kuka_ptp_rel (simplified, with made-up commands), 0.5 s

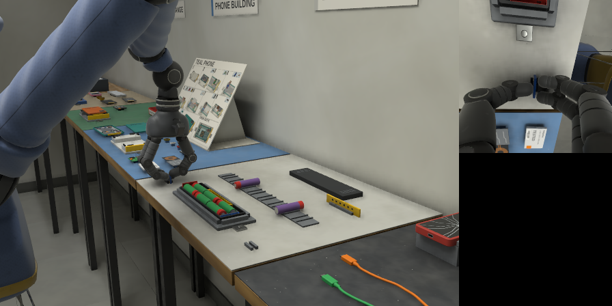R joints -32 140 54 135 -63 37 5, 505 -194 13, -7 1 -100, -99 10 7, 5, tips 0 -15 159, 15 13 160, -15 13 160. Torso joints 371. Base. Camera -19 -1338 402, 51 82 -25, 84 -54 -3

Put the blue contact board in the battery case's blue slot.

GRIP(0.3)
SET_thumb({thumb_x 0.0, thumb_y 2.0, thumb_z -1.1})
SET_index({index_x 0.0, index_y -2.6, index_z -1.7})
SET_middle({middle_x 0.0, middle_y -1.6, middle_z -1.4})
